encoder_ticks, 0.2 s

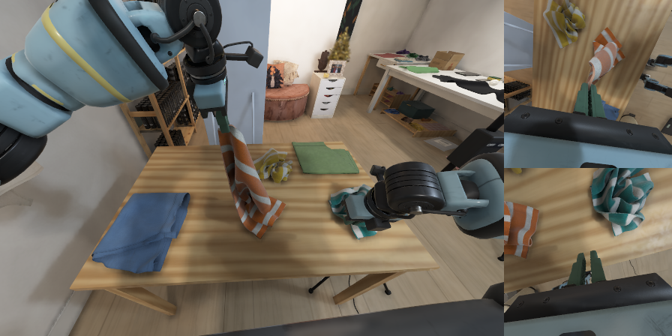R joints 124 72 -113 137 -110 75 75, 388 -308 440, 26 -3 -97, -13 -99 0, 11. L joints 124 15 -74 83 -92 99 -24, 539 21 666, 24 -11 -96, -97 4 -24, 3. Torso joints 446. Base. Head -6 43. Camera 173 -8 865, 73 -7 -68, -10 -100 0
3463,2871,764,3607,795,2906,2905,11,3454,2215,1207,2995,1006,3174,1777,3,446,0,0,2048,1983,2537

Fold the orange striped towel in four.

3406,2845,720,3574,755,2860,2916,11,3404,2213,1191,2980,997,3155,1760,0,469,0,0,2048,1984,2536
